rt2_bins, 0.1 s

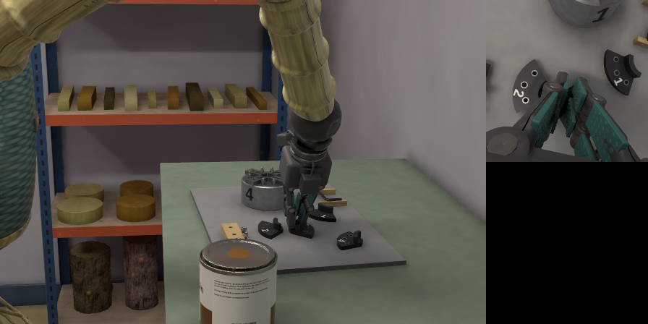R 667 -86 46, 1 43 -90, 100 0 0, 9. Base. Camera 300 -1291 517, 21 94 -29, 98 -21 2

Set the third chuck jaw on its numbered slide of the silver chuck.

0 128 128 136 128 128 128 241 128 128 128
